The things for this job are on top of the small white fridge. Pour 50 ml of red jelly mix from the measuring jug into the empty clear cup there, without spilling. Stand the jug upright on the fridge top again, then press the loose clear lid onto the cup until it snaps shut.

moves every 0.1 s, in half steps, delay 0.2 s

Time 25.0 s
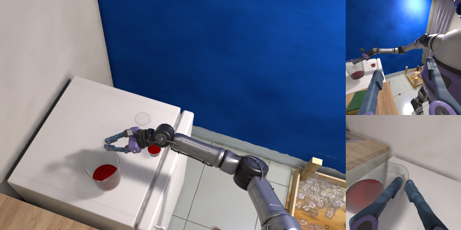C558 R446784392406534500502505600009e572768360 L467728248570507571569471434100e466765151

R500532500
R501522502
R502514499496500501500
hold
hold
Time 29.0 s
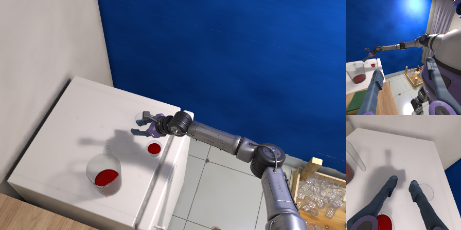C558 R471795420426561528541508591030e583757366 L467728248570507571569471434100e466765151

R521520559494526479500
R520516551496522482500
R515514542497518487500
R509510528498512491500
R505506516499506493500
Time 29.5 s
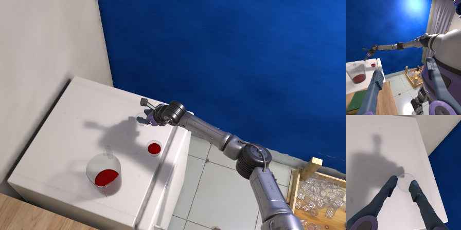C558 R477800436446574540562502579030e572757366 L467728248570507571570471434100e466765151

hold
hold
R498506501500500500540
R497512505500502500540
R491522507500500500540
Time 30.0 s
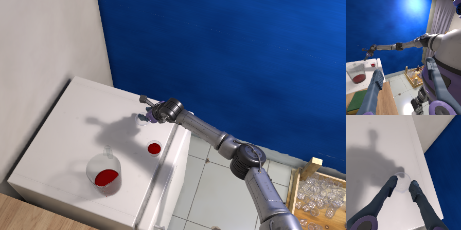C558 R478802439451577542565500576030e567756365 L467728248570507571569471434100e466765151

R487530510500500500540
R489534511500500500530
R490534510
R492528509
R492522506
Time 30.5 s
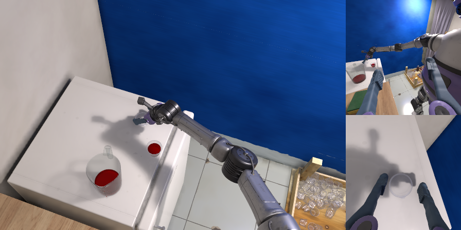C558 R476809442451577542565500576078e561758363 L467728248570507571569471434100e466765151

R495514504
R498510501
hold
hold
R498506501500500500480
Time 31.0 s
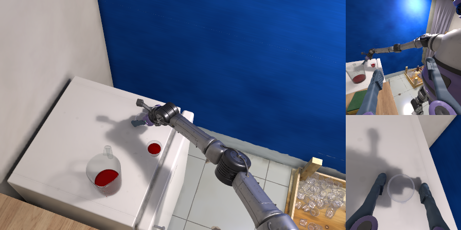C558 R474813442451577542565500576079e555759361 L467728248570507571569471434100e466765151

hold
hold
hold
R498506501
R498498501
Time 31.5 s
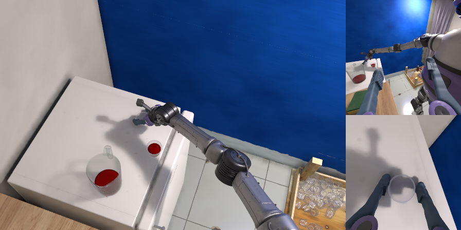C558 R474813443452577542565500576062e555759361 L467728248570507571569471434100e466765151

R500486500500500500496
R500464497
R504446492
R509440475498498501500
R517444456
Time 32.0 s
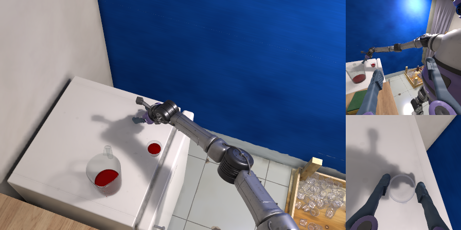C558 R474808442452577542565500576062e557758362 L467728248570507571569471434100e466765151

R524460433500496500500
R528478416500494500500e590490511
R531488410
R530490412497496500500
R526492421497494500500
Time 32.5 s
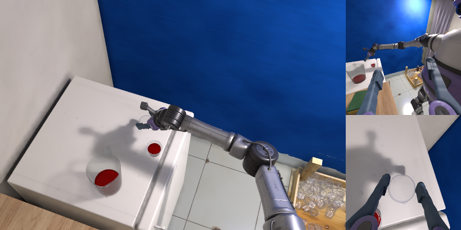C558 R480797426450576541563499577062e577755367 L467728248570507571569471434100e466765151

R524492430
R519494444499496498500
R514494456
R509496470
R506498482
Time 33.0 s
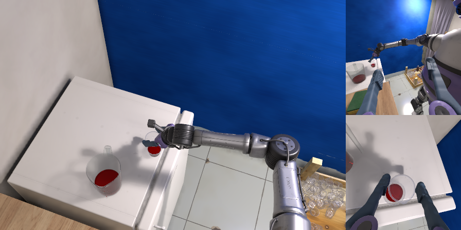C558 R487794407449577539560500580062e592745368 L467728248570507571569471434100e466765151

R503500490
hold
hold
hold
R500506500
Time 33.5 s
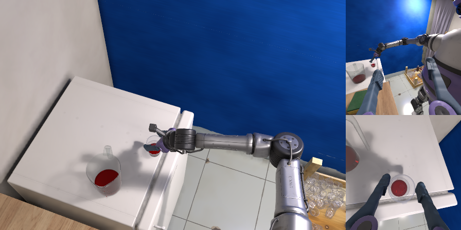C558 R488794403449577539560500580062e595743369 L467728248570507571569471434100e466765151

R500512500
R499522498
R499528498
R499526498
R499522498
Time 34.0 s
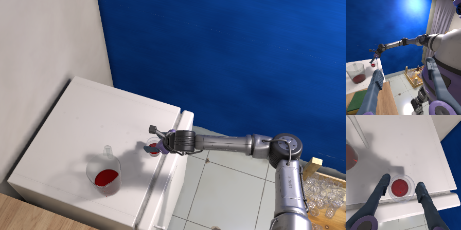C558 R488797403449577539560500580062e594744368 L467728248570507571569471434100e466765151

R500516500
R500510500
R500510500
R500514500
R502518499
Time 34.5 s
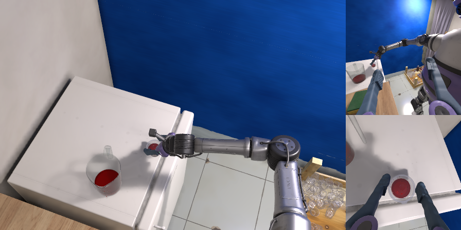C558 R488802403449577539560500580061e594746368 L467728248570507571569471434100e466765151

R502524499
R502528499
R500532500
hold
hold
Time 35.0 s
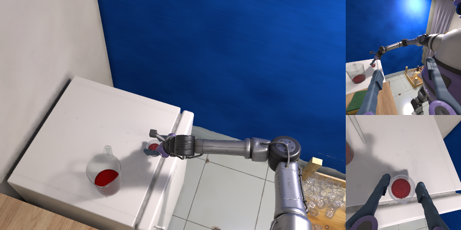C558 R488802403448576540560500580061e594747368 L467728247570507571570471434100e466765151

R500524500
R500516500
R500510500
R500504500
R500502500
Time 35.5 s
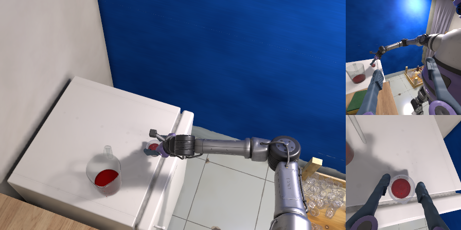C558 R488802403448576539560500580061e594747368 L467728248570507571569471434100e466765151

hold
hold
hold
R500502500500500500524
hold
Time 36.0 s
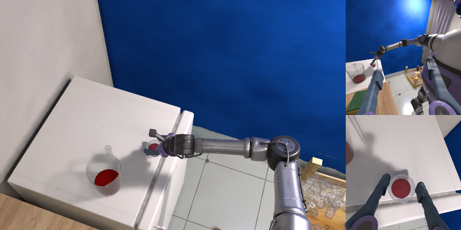C558 R488802403449577539560500580061e594747368 L467728248570507571569471434100e466765151

hold
hold
hold
R500500500
hold
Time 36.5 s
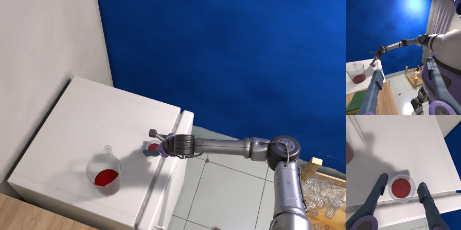C558 R488803403449577539560500580083e594747368 L467728248570507571569471434100e466765151

R502492499
R505482496
R508468494
R513456490
R517442486
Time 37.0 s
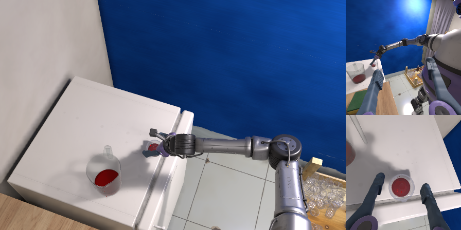C558 R489800402449577539560500580086e595745368 L467728248570507571569471434100e466765151

R522432483
R525426480
R525428480
R522440483
R519452488
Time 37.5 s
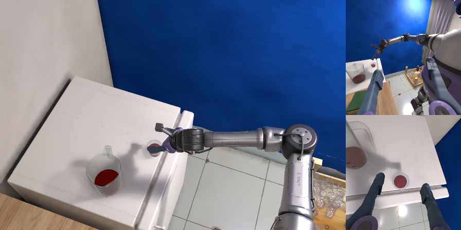C558 R494782398449576539560500580086e601730369 L467728248570507571569471434100e466765151

R514468492
R508480494
hold
R500498500
hold
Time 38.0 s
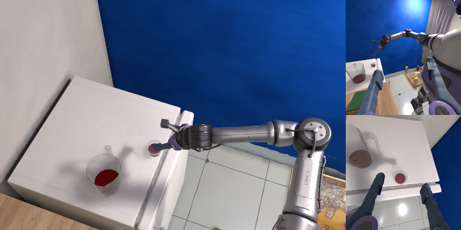C558 R498772395449577539560500580086e605716367 L467728248570507571569471434100e466765151

hold
hold
hold
hold
hold
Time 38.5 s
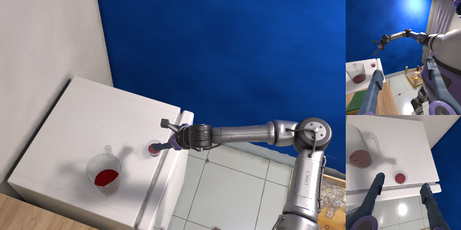C558 R498772395449577539560500580086e605716367 L467728248570507571569471434100e466765151

hold
hold
hold
hold
hold
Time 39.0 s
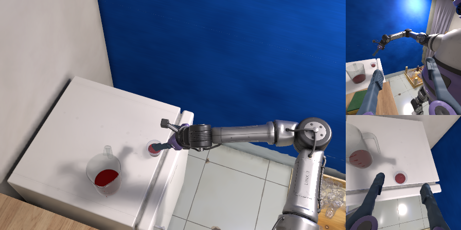C558 R498772395449577539560500580086e605716367 L467728248570507571569471434100e466765151

hold
hold
hold
hold
hold
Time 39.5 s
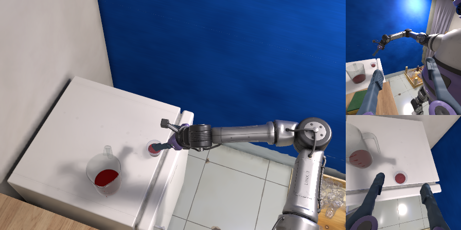C558 R498772395449577539560500580086e605716367 L467728248570507571569471434100e466765151

done
